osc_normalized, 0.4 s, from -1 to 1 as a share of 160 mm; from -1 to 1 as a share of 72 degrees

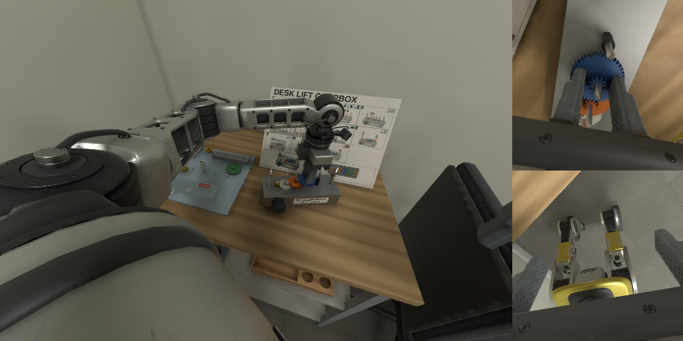R 300 -100 324, 0 0 -100, 0 -100 0, 110. L 478 212 93, 0 0 -100, -65 -76 0, 26. Base. Head 45 43. Camera 99 59 466, 52 52 -68, 71 -71 0

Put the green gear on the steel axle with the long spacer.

[0.000, 0.000, 0.000, 0.000, 0.000, 0.000, -1.00, 0.000, 0.000, 0.195, 0.000, 0.000, 0.000, 0.53, 0.000, 0.000, 0.000, 0.000, 0.000]
